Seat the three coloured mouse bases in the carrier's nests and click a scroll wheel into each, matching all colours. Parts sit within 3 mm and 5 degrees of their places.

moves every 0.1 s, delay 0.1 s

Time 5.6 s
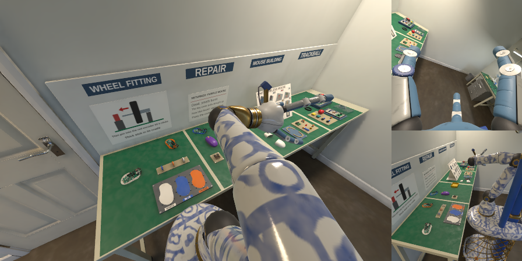C541 R579557331598507517518490402142t500418647i571541647m429541647e521540240

hold
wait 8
R498501500
R490505501t500506500i495497500m505497500
R479509503499500501500t500512500i490494500m510494500
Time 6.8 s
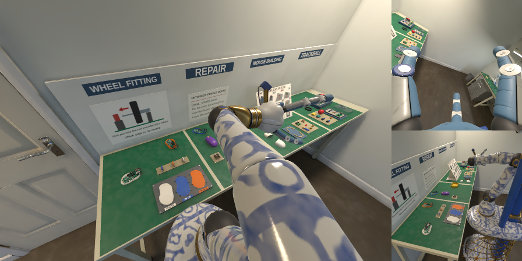C541 R579557331598507517518490402142t500418647i571541647m429541647e521540241

R466515505497499505500i490494500m510494500
R456518506494498509500t500509499i491495499m509495499
R452520505491497515500t500506500i491495500m509495500
R451520506489495521500t500506500i490495500m510495500
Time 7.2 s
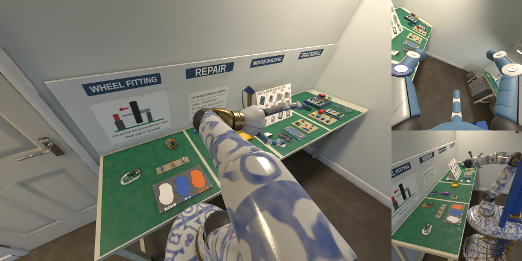C541 R566563333597514518520487403122t500430647i560534647m440534647e522538244

R454519506488492525500t500506500i490494500m510494500
R457518505488490527500t500507500i490494500m510494500
R457517505489487528500t500507500i490494500m510494500
R457517505490485528500t500508500i490494500m510494500
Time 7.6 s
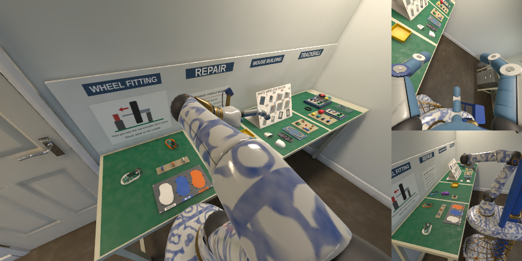C541 R546572336585548523535481409100t500438647i548528647m452528647e524537246

R456518505492483527500t500508500i490494496m510494496
R455519505494482527500t500509500i490494492m510494492
R453520505496481525500t500509500i490494488m510494488
R453521506498480522500t500509498i490494489m510494489
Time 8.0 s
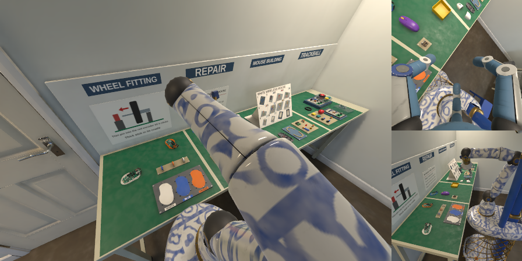C541 R526581338554578532562489422074t500448647i536521643m464520643e528538246

R452522506500479520500t500511493i491495493m509495493
R451522506501479517500t500512489i496498497m504498497
R452521505501480513500t500513488i497498499m503499499e518500511
R452522506501481511500t500511493i499499499e520498521
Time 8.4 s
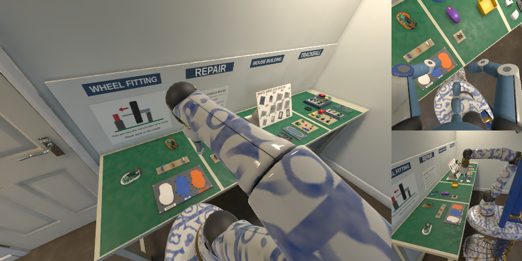C541 R504591341520589542582508444048t500462641i525514633m475514633e534539246

R451523506501482508500t500505501i493496497m507496497e515496527
R451522506501483505500t500494504i499500500m501499500e503495528
R449522506501483502500t500497499
R449523506500483499500t500501496
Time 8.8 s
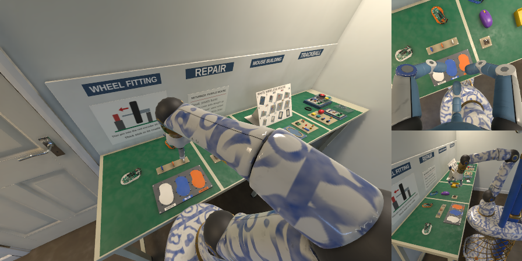C541 R486599343501590545592517464037t500471636i522512631m478513632e538537256

R449523507498483497500t500505496
R449523507497484496500t500505498
R449523507495484494500t500502499i496497498m504498498
R449524507494484493500t500502500i501500500m499500500
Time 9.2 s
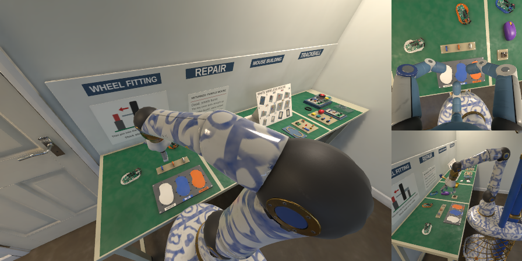C541 R462610346494591541599512489039t500471633i523514633m477513633e525534269

R450525507493484492500
R451526507492484492500
R452529507491484492500
R454530508490484493500
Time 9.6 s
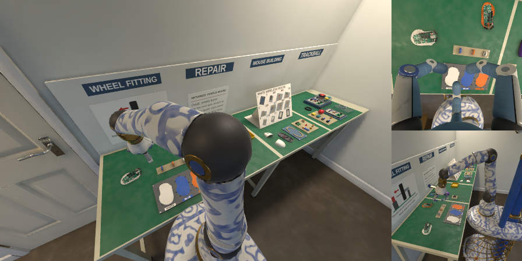C541 R443619348497595532600501508038t500473633i523513632m477513632e503535283

R455532508489484494500
R456534507489484495500e465532552
R458537507489484497500e472537554
R462539508490485499500e476541551
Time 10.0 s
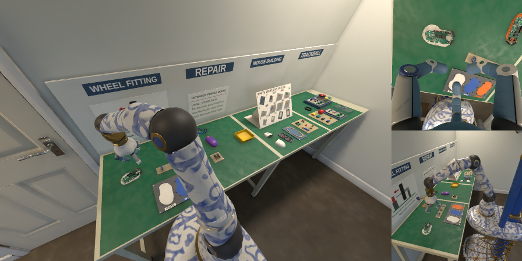C541 R422635351503599514594492534039t500473633i524514632m476513632e486546304

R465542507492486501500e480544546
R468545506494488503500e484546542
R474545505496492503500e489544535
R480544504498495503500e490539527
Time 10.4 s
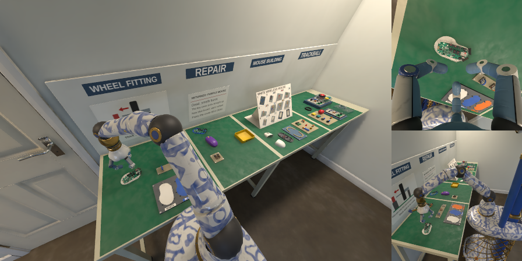C541 R407652353503600502585497553039t500473633i524514632m476513632e477565323

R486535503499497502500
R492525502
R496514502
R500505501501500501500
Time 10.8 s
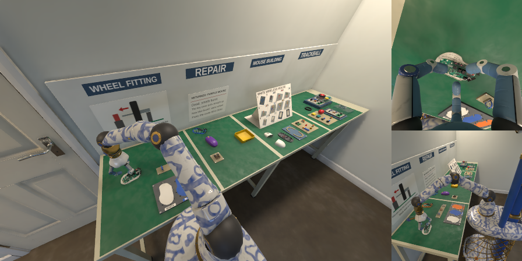C541 R400668354501600499582500558039t500473633i524514632m476513632e472578331

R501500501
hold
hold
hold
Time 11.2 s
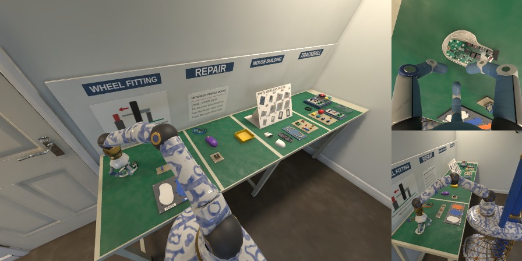C541 R400669354500600500582500558039t500473633i524514632m476513632e472578331

hold
R497494505
R494489511
R490492519500498500500
R487498525500497500500
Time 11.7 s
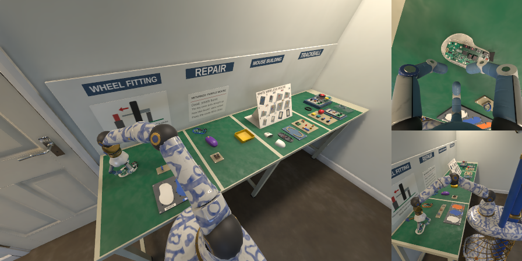C541 R399667357500600500582500558039t500473633i524514632m476513632e472579331

R489506521500498500500
R493510513500499500500
R497507505
hold
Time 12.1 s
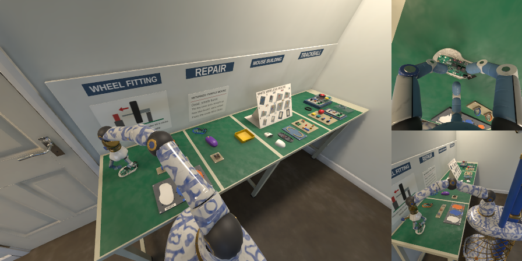C541 R394668365500600499580500560039t500473633i524514632m476513632e467589332

hold
hold
hold
R500510500500499500500
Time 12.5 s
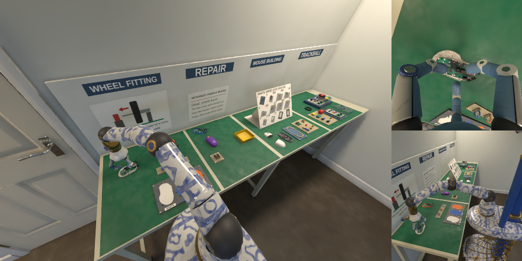C541 R394669365500600500580500560039t500473633i524514632m476513632e466589332

R501519499
R501519499
R500511500
R500507500
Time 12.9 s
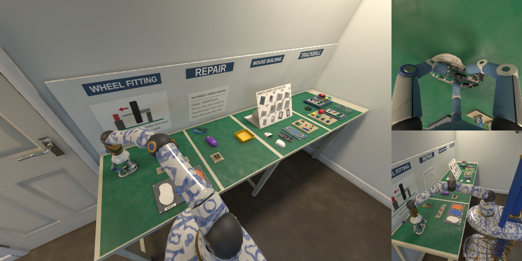C541 R394675365500600500579500561039t500473633i524514632m476513632e466592333

R500506500
hold
hold
Rt500504500i496498500m504498501
hold
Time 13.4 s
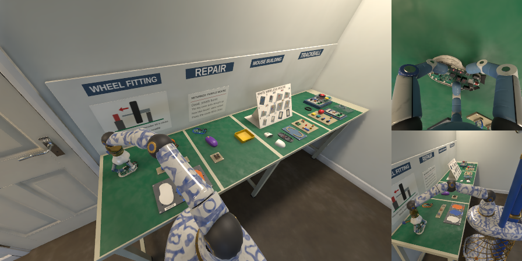C541 R394677365500600500579500561039t500473632i524514632m476513632e466593333

Rt500504500i496498500
Rt500503500i496498500m504498500
Rt500503500i496498500m500501500
Rt500498500i499500500
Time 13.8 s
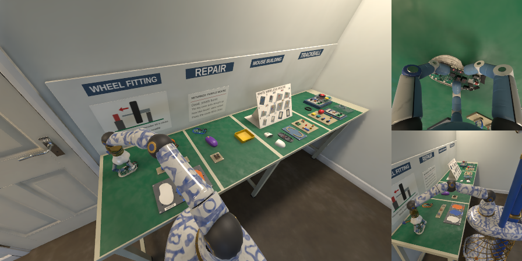C541 R394677365500600500579500561030t500477632i520511632m480511632e466593333

Rt500499499i497499498m503499499
Rt500501498i495497496m506497497
Rm506497498
Ri495498497
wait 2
R500498500
R500495500
R501490499t500502500
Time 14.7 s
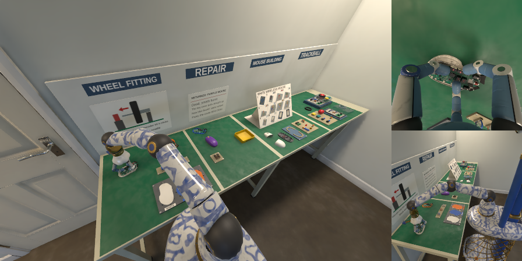C541 R394677365500600500579500561028t500478631i520510632m480511632e466593333

R502485498500499501500
R508477495500496501500
R515470491500492500500
R526469484500484500500
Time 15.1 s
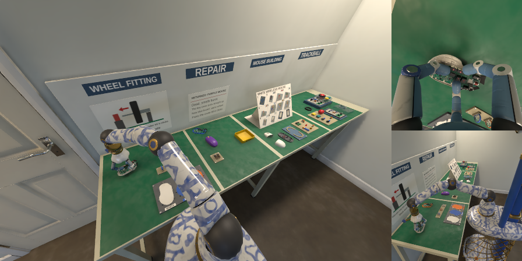C541 R396671364499600500578501563028t500478632i519510632m480511632e469587333

R536474477500477500500i494500498m506498497e535456497
R543482473500473499500
R545490471500472499500
R546496472499472499500
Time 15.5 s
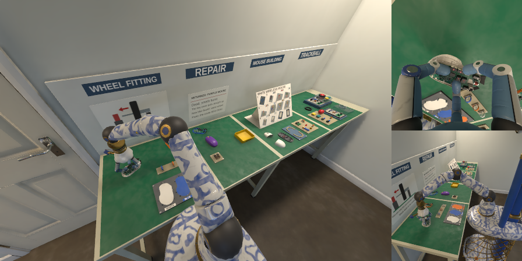C541 R409660355499600501556500583028t500478632i519510632m480511632e483570332

R547498472499472499500
R547500471499472500500
R546501470499472500500
R547502471499472499500
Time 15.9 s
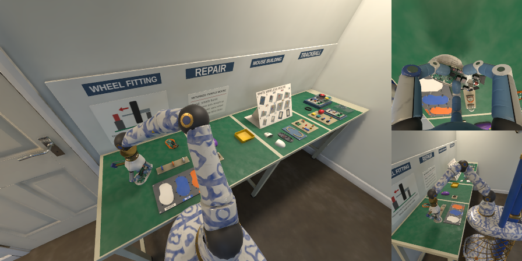C541 R429659343499600501518500598028t500478632i519510632m480511632e500558329

R546505471500473499500
R543510473500476499500
R538515476499479499500e519491491
R526519484499487499500
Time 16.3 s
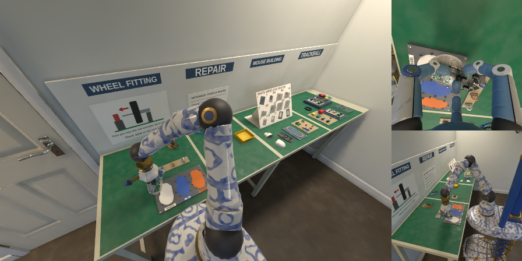C541 R448661330499600501479499598028t500478632i519510632m480511632e513551323

R514518491499494499500
R505512496
Rt500500499i495501498
R500500500500500500500i496501499m505499498
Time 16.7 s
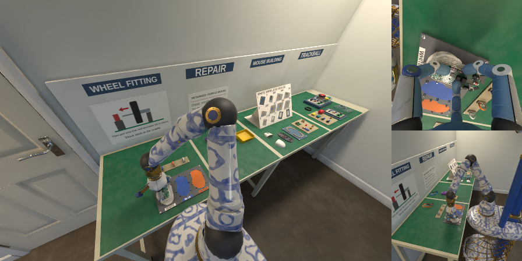C541 R455668325500600500467500594028t500478632i519510632m480511632e515551323

hold
hold
R505504499500499500500i497499498m503498498
R509509498
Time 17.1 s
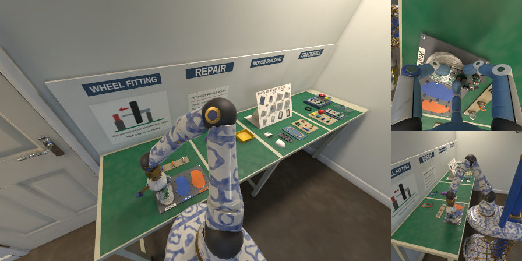C541 R455669325500600500467500594028t500478631i519510633m480511632e515551323

R508510499500499500500
R504508499
R502507499m504500499
R501506500
